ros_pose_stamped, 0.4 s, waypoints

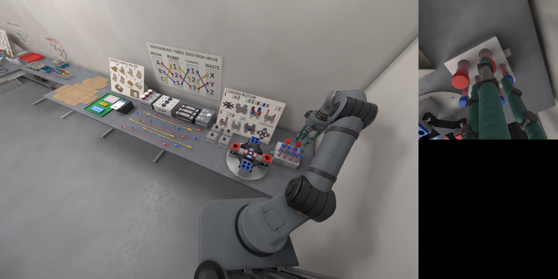R 500 -417 957, 0 1 -100, -21 -98 -1, 44. Base. Camera 15 165 1632, 61 -3 -79, -5 -100 0
pose: {position: {x: 0.5002, y: -0.4173, z: 0.9574}, orientation: {x: -0.994, y: 0.106, z: -0.001, w: 0.003}}
gripper: {position: 0.0441}
base: {forward: 0.0000, left: 0.0000, turn_left: 0.000}

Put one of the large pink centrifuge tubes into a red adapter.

pose: {position: {x: 0.5022, y: -0.4184, z: 0.9494}, orientation: {x: -0.995, y: 0.101, z: -0.001, w: 0.003}}
